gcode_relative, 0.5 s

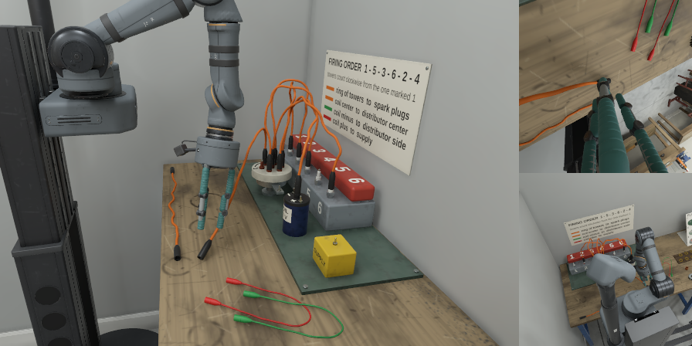R 299 -239 88, -19 -21 -96, 31 -94 14, 43. Base. Camera 174 -991 515, 29 88 -37, 95 -31 3

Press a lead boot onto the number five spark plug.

G91 G1 X-6.6 Y-7.7 Z-14.9 A0.0 B0.0 C0.0 S33.3
